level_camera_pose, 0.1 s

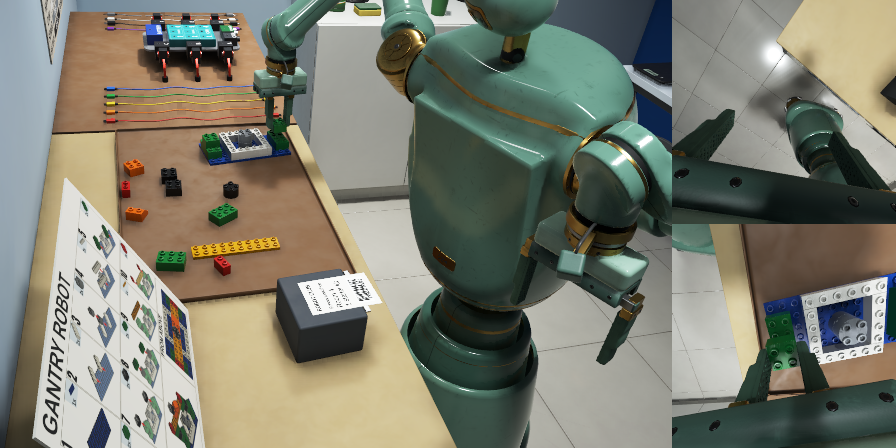R -72 677 1378, -1 100 -1, -90 -1 -43, 31. L 313 506 566, 0 100 0, -65 0 76, 110. Base. Camera 1563, 5 57 82, 100 -9 0
R482669594499600499410499457031 L578626391500600500435500576110 B500500500

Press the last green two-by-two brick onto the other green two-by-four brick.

R482670594500600500409500458000
